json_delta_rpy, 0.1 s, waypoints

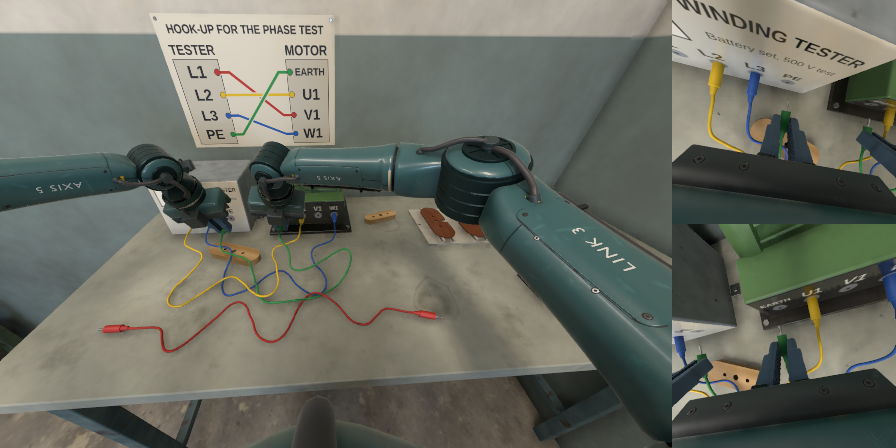R 580 99 64, 43 12 -89, -1 -99 -14, 11. L 579 240 64, 42 -13 -90, -2 -99 13, 11. Base. Head -4 35. Camera 117 -6 391, 81 -6 -58, -7 -100 0

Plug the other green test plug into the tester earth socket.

{"right": {"position": {"x": 13.6, "y": -4.2, "z": -5.4}, "grip": 0.00}, "left": {"position": {"x": 15.5, "y": 3.6, "z": -3.6}, "rotation": {"roll": 0.0, "pitch": 0.0, "yaw": 0.5}, "grip": 0.00}, "head": {"pan": -0.7, "tilt": -0.1}}
